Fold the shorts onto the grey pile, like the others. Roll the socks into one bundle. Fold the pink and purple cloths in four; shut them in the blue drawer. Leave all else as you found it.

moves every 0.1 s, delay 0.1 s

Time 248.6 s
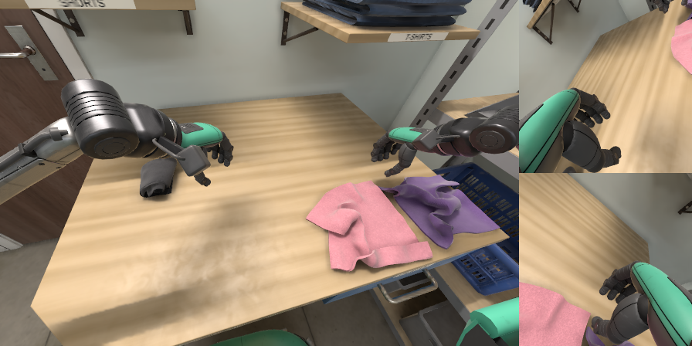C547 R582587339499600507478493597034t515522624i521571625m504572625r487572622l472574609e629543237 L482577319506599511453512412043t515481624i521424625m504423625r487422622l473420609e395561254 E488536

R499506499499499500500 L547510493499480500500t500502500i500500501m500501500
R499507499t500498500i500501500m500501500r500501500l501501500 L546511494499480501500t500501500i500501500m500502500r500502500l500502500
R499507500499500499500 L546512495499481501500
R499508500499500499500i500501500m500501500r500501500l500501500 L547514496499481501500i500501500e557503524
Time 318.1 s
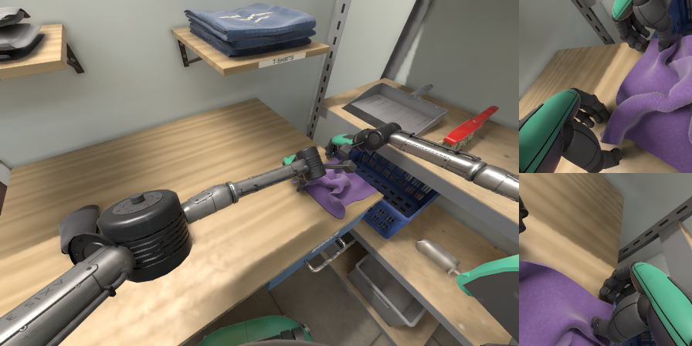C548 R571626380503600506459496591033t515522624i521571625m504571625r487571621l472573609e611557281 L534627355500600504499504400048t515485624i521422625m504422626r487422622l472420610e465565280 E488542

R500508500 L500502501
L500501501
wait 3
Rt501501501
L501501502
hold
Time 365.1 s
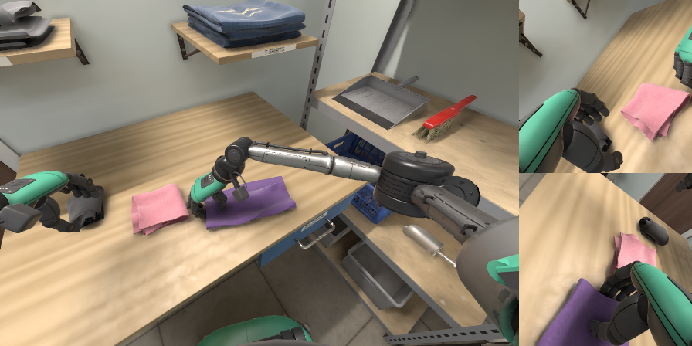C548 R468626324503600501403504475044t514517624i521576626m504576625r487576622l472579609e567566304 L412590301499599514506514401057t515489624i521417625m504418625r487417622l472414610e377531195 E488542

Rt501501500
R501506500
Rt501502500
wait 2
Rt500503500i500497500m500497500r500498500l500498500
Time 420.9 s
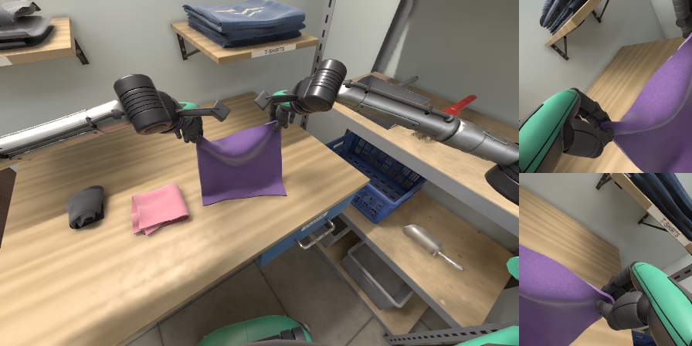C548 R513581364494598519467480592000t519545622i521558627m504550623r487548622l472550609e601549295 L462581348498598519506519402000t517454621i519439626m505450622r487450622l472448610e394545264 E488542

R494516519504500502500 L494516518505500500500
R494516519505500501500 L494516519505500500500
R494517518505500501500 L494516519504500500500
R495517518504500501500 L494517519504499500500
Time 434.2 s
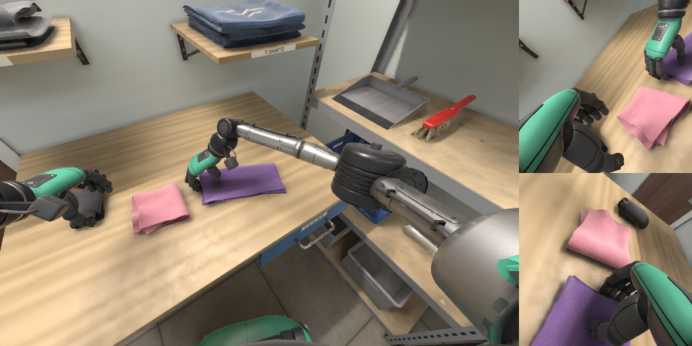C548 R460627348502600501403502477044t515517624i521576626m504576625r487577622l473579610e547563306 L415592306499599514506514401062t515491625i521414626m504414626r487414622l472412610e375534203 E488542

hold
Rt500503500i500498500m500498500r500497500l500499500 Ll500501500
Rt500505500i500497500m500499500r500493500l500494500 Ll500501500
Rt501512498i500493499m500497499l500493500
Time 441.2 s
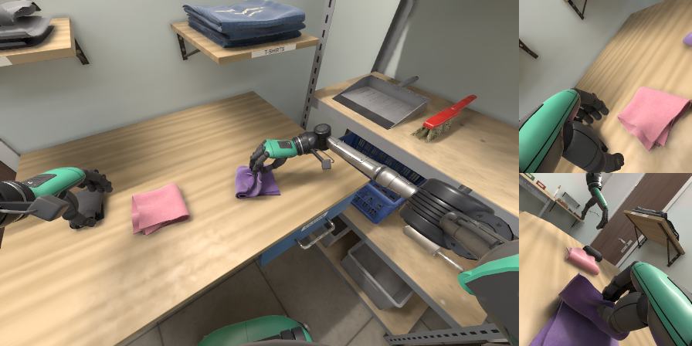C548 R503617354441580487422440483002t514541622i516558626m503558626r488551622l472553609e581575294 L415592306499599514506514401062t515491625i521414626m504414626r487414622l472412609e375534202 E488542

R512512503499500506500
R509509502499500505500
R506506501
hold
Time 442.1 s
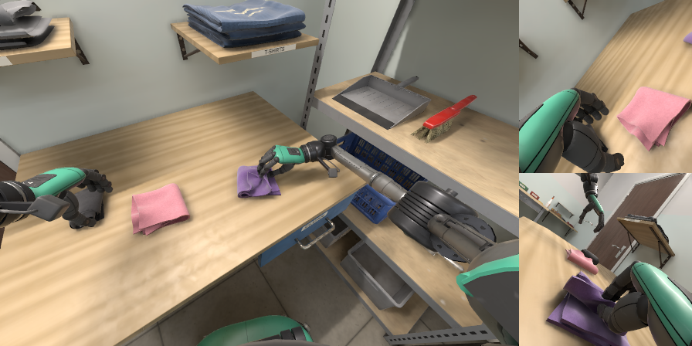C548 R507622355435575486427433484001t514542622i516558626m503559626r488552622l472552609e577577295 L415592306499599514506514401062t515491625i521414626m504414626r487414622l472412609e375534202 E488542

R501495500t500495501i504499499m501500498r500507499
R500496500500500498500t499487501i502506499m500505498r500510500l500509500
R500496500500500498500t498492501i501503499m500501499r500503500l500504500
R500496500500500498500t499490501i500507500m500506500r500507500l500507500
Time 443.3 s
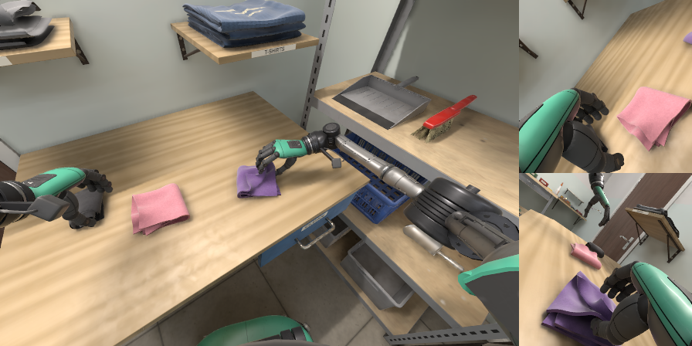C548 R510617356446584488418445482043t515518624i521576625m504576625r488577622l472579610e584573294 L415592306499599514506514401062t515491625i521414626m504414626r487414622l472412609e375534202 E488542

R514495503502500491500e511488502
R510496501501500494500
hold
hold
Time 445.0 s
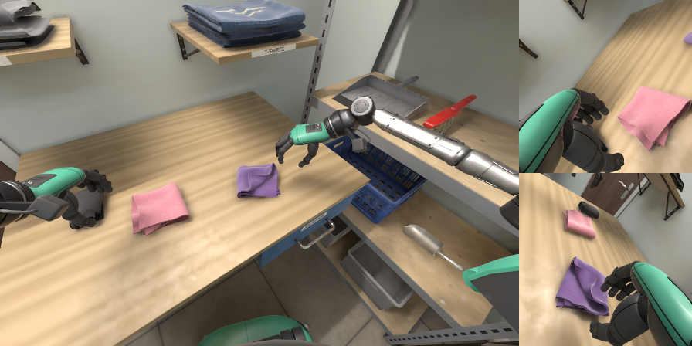C548 R526603353478598503403478510046t515516624i521577625m504577625r488578622l472580609e608557285 L415592306499599514506514401062t515491625i521414626m504414626r487414622l472412609e375534202 E488542

hold
hold
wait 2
R496499500499502498500t500499500i500501500m500501500r500501500
R491500501499505497500t500497500i500503500m500503500r500503500l500502500
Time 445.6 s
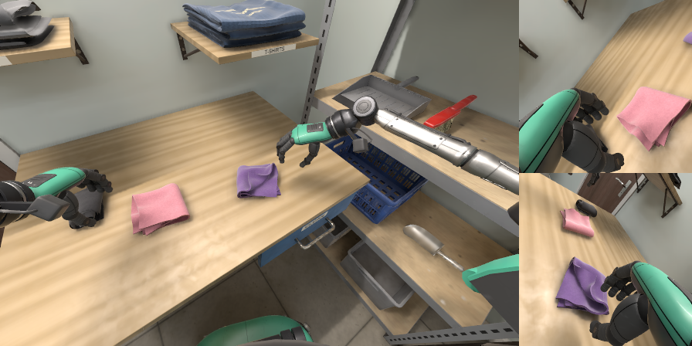C548 R527602353479598503403479513046t515516624i521577625m504577625r488578622l472580610e609557284 L415592306499599514506514401062t515491625i521414626m504414626r487414622l472412609e375534202 E488542

R483501502498509495500
R478502503496512493500l500503500e491496512
R475501503495514492500t501497500i500503500m500503500r500503500l500503500
R475502503496516491500
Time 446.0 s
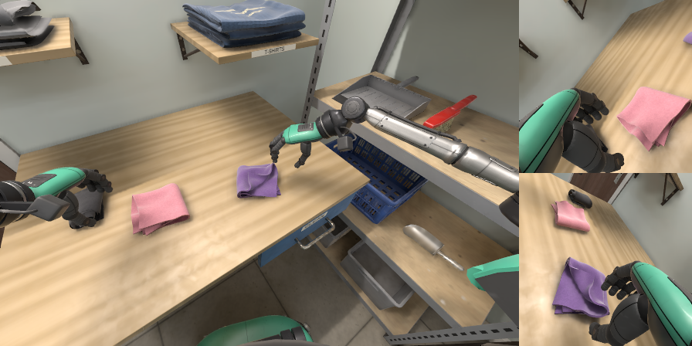C548 R521603353485599501404486524051t514514624i521580625m504580625r488581622l473583610e606556287 L415592306499599514506514401062t515491625i521414626m504414626r487414622l472412609e375534202 E488542

R476504502496516492500t500496500i500504500m500504500r500504500l500503500
R478505503496516492500t500498500i500502500m500502500r500502500l500502500
R481507502496516492500t500496500i500504500m500504500r500504500l500502500
R482507502496516491500t500498500i500502500m500502500r500502500
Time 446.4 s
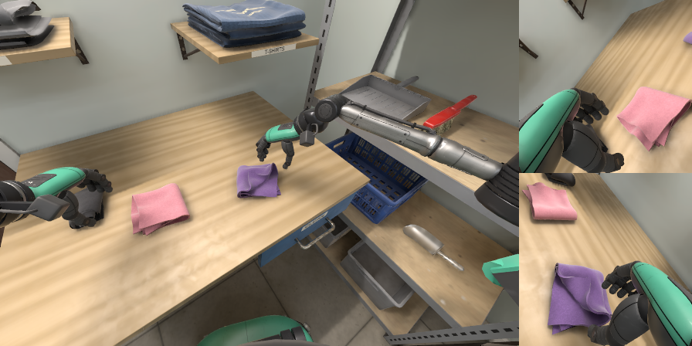C548 R512605354497600497411499545059t515510624i521584625m504584625r488584622l472587609e600556293 L415592306499599514506514401062t515491625i521414626m504414626r487414622l472412609e375534202 E488542

R485508501496516491500t500496500i500504500m500504500r500504500l500503499
R487507502496517491500t500498500i500502500m500502500r500502500
R490509501496517492500t500495500i500504500m500504500r500504500l500505499
R491510500496515492500
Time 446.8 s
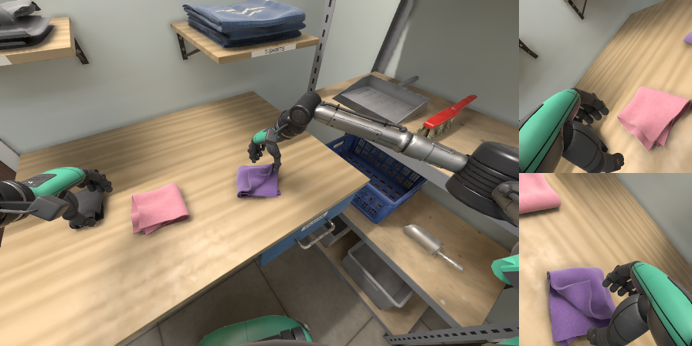C548 R506608355508599490424513564066t515507624i521588625m504588625r488588622l472589609e592556299 L415592306499599514506514401062t515491625i521414626m504414626r487414622l472412609e375534202 E488542

R494514498497509495500
R496517498499504498500
R499520497
R499519497500500500500
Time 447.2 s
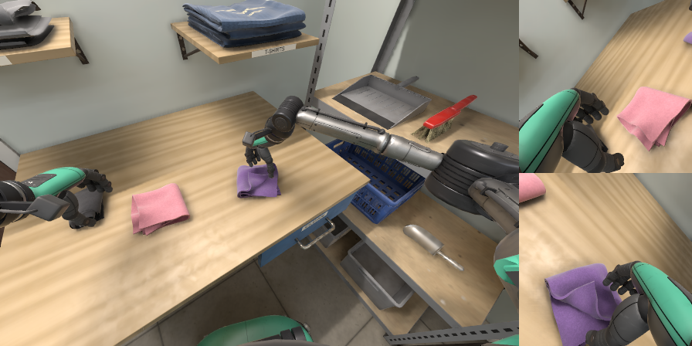C548 R504613354514598484435521573072t515503624i522590625m504590625r487591622l472593608e586558301 L415592306499599514506514401062t515491625i521414626m504414626r487414622l472412609e375534202 E488542

R500514497
R502508496e503499499
R506502492
R510499488
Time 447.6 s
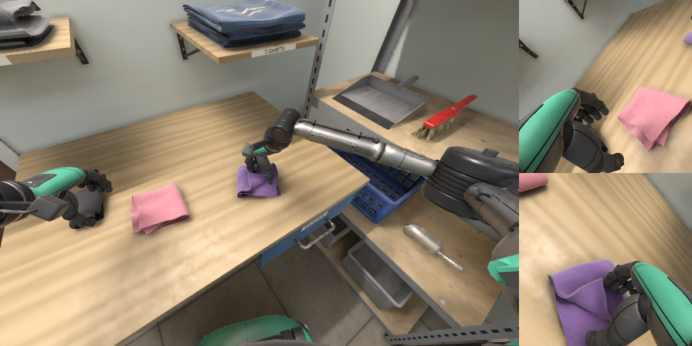C548 R504619353514598484435521573072t515503624i522590625m504590625r487591622l472593608e587559300 L415592306499599514506514401062t515491625i521414626m504414626r487414622l472412609e375534202 E488542

R513499486
R513498485
R512496485
R512493486
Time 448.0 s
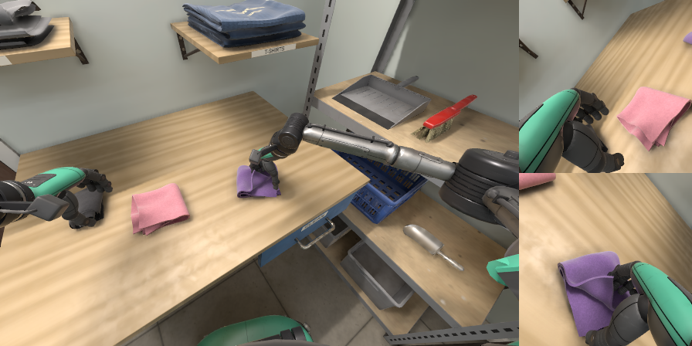C548 R508619348513598485435520573072t515503624i522590625m504590625r487591622l472593608e592559298 L415592306499599514506514401062t515491625i521414626m504414626r487414622l472412609e375534202 E488542

R512493486
R513494485
R513497484
R514499484
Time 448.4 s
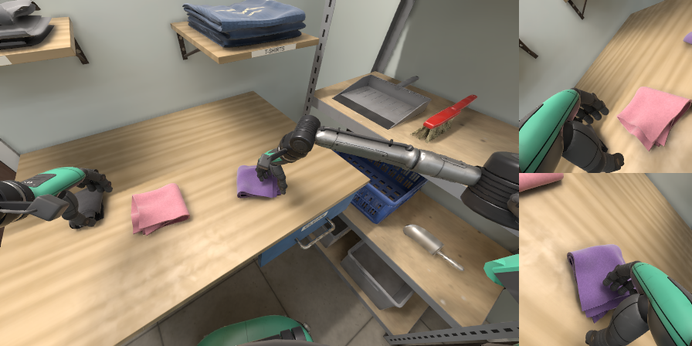C548 R513616342513598485435520573072t515503624i522590625m504590625r487591622l472593608e598557294 L415592306499599514506514401062t515491625i521414626m504414626r487414622l472412609e375534202 E488542

R514501483
R515501483
R516499482
R517497482
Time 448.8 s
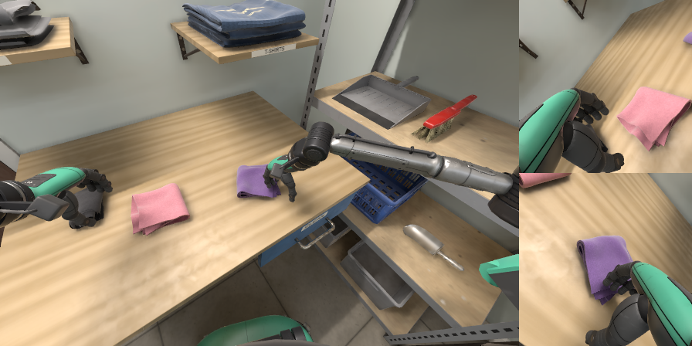C548 R519616335513598485435520573072t515503624i522590625m504590625r487591622l472593608e605556289 L415592306499599514506514401062t515491625i521414626m504414626r487414622l472412609e375534202 E488542

R517494484
R517489487
R519480492
R519473496
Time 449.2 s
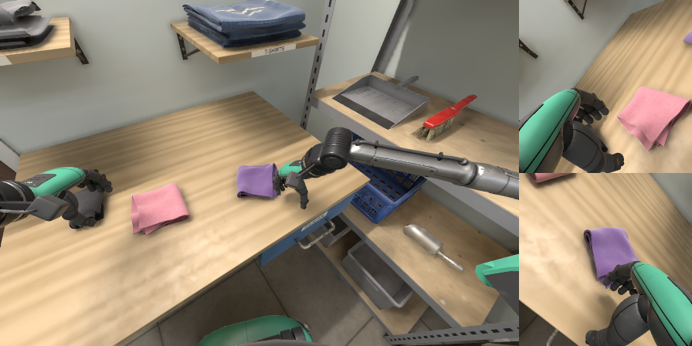C548 R526614329513598485435520573072t515503624i522590625m504590625r487591622l472593608e612552283 L415592306499599514506514401062t515491625i521414626m504414626r487414622l472412609e375534202 E488542

R515475499
R510481500
R505490500
hold
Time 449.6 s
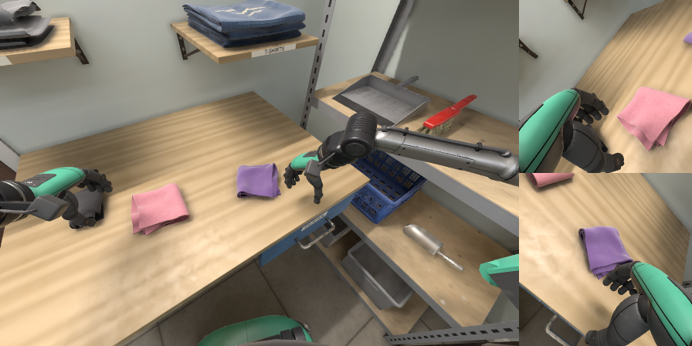C548 R532604328513598485435520573072t515503624i522590625m504590625r487591622l472593608e617546278 L415592306499599514506514401062t515491625i521414626m504414626r487414622l472412609e375534202 E488542

hold
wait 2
E498502
E484518
E460545
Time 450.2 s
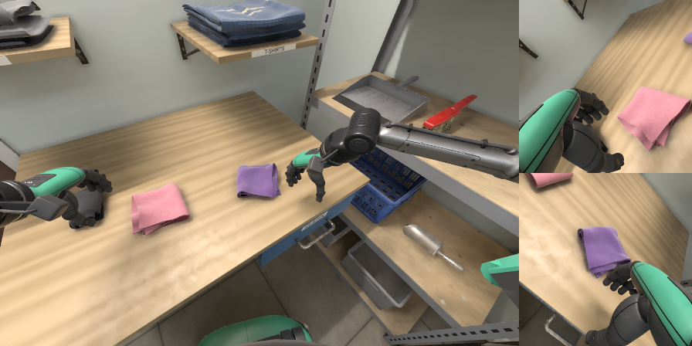C548 R532604328514598484435521573072t515503624i522590625m504590625r487591622l472593608e617546278 L415592306499599514506514401062t515491625i521414626m504414626r487414622l472412609e375534202 E488542

E437570
E429578
E444562
hold
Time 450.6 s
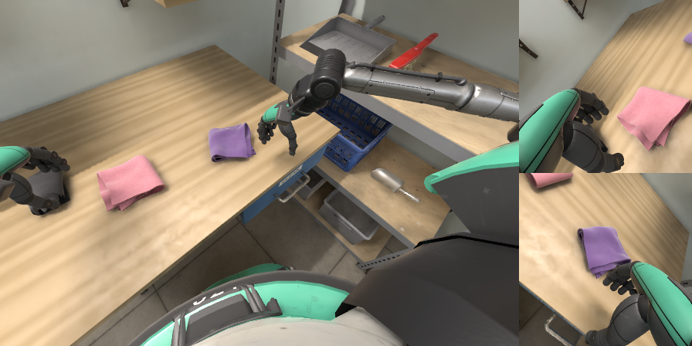C560 R512600335516598487422521559072t515503624i522590625m504590625r487591622l472593608e604542302 L402588291496599514525514404062t515491625i521414626m504414626r487414622l472412609e383529181 E477555

hold
hold
hold
hold
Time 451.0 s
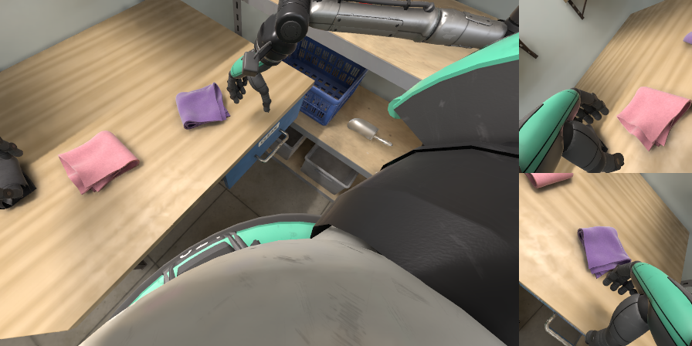C567 R500598338518598489416521550072t515503624i522590625m504590625r487591622l472593608e595540316 L395586281495599513536514408062t515491625i521414626m504414626r487414622l472412609e389527170 E470562

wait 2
B499505500
B496515500
B494527500
R497498497 B492533500
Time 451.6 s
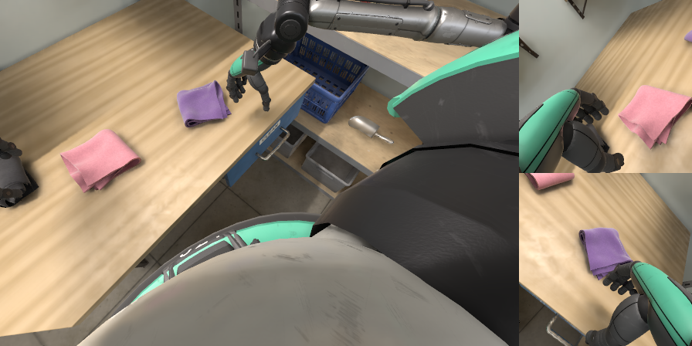C568 R499598338517598489416521550072t515503624i522590625m504590625r487591622l472593608e595540316 L395586281494599513536514408062t515491625i521414626m504414626r487414622l472412609e389527169 E470562

B493531500
B494522500
hold
hold
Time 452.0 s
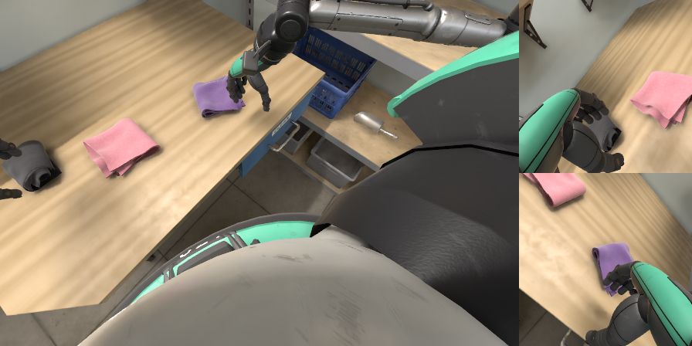C567 R500597338518598490416521550072t515503624i522590625m504590625r487591622l472593608e597540317 L396586281495599514536514408062t515491625i521414626m504414626r487414622l472412609e390527171 E470562

hold
hold
hold
hold
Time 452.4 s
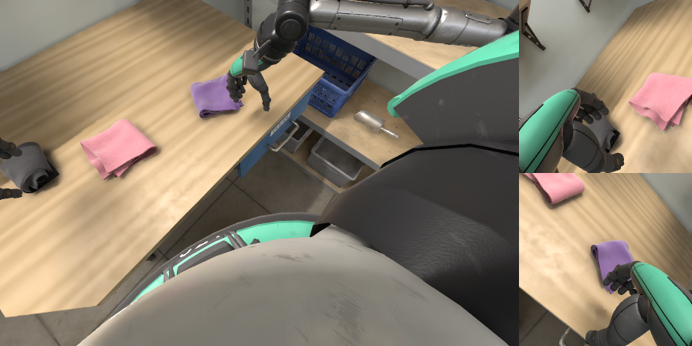C567 R500598338518598489416521550072t515503624i522590625m504590625r487591622l472593608e595540316 L395586281495599513536514408062t515491625i521414626m504414626r487414622l472412609e389527169 E470562

hold
hold
hold
hold
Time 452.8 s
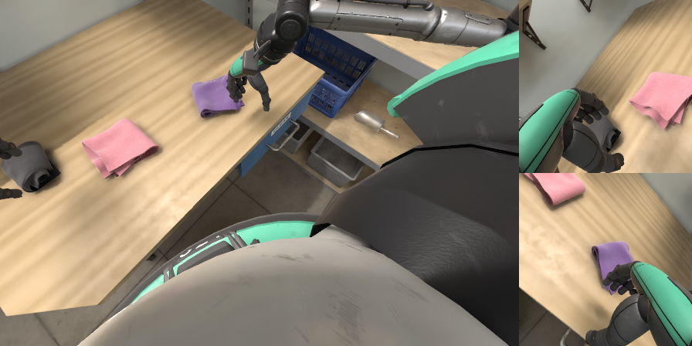C567 R500598338518598489416521550072t515503624i522590625m504590625r487591622l472593608e595540316 L395586281495599513536514408062t515491625i521414626m504414626r487414622l472412609e389527169 E470562

R507499501501500501500t500501500i499499500m500499500l500499501
R517500503502501503500t500504500i499496500m500497500r500498500l500496501
R533502505504502506500t500505500m500499500r500496500
R545503507506503509500t500512500i500493500m500497500r500493500l500495501
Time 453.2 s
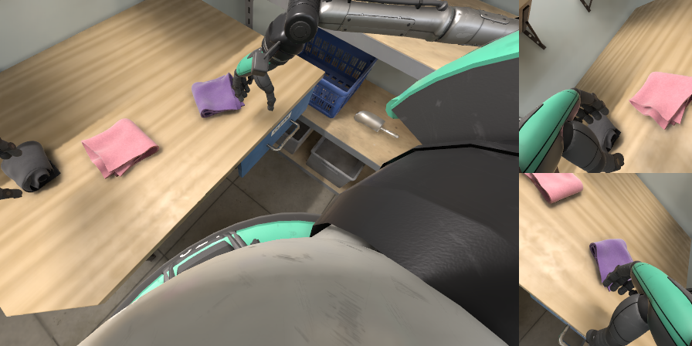C567 R504598339515598491416518551068t515505624i521588625m504589625r488590622l473589609e599538314 L395586281495599513536514408062t515491625i521414626m504414626r487414622l472412609e389527170 E470562

R551505507507503510500t500504500i500496500m500495500r500497500l499499499
R549507506507503510500t500506500i500495500m500497500r500494500l499497499
R543510504507503510500t501516498i500490500m500494500
R538512501507503510500t500504500i500495500m500496500l499503498
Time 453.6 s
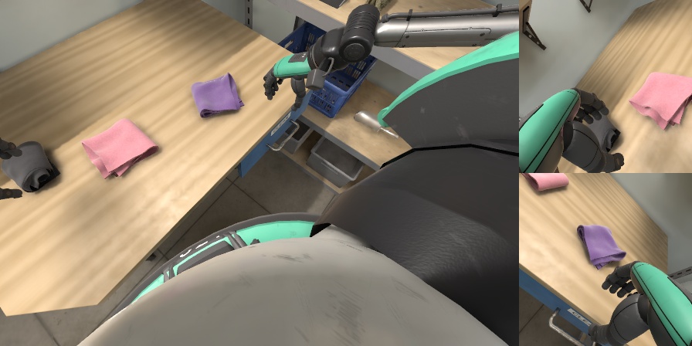C567 R525601343499600502417499555050t515517624i521580625m504584625r488582622l473581610e614521293 L395586281495599513536514408062t515491625i521414626m504414626r487414622l472412609e389527170 E470562

R531514497507503511500i500497500m500495500r500496500l500499499
R525516494507503511500t499497501i500499501m500495501r500495500l500496500
R519520491507503510500i500498500m500495500r500495500
R515524490507502509500t500501500i500499500m500499500l500496500
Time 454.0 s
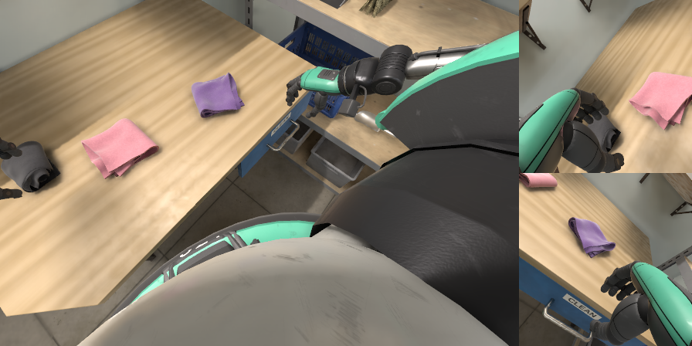C567 R535607341485598512421481558043t515518624i521576626m504577625r488577622l473579609e618517282 L395586281495599513536514408062t515491625i521414626m504414626r487414622l472412609e389527170 E470562

R512527490506501508500t501510498i500494499m500498499r500497500l500496500
R511530490505501507500t500502500i500498500m500498500l500499500
R510531490505501507500t500503500i500498500m500498500r500496500l500496500
R507525492505501507500t500497501r500498500l500499500
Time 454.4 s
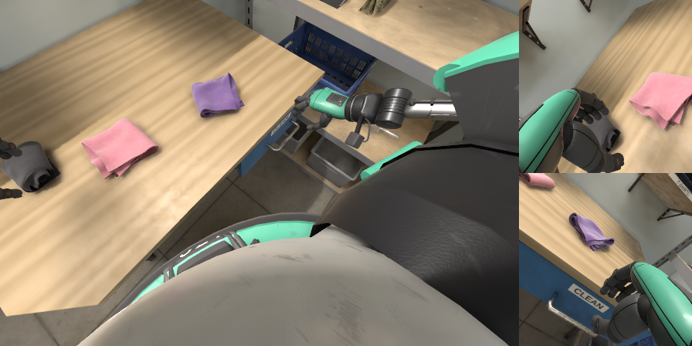C567 R539617338476595519424469557036t515523624i521572625m504575625r488574622l473577609e621527274 L395586281495599513536514408062t515491625i521414626m504414626r487414622l472412609e389527170 E470562

R504518494504501505500t500499500m500499500r500498500l500497500
R500513495502500504500t501509499i500495500m500498500e499512497
R500512497502500504500t500501500i501500500m500499500l500499500e499502509
R502511498502500504500t500501500i501500500e499491522
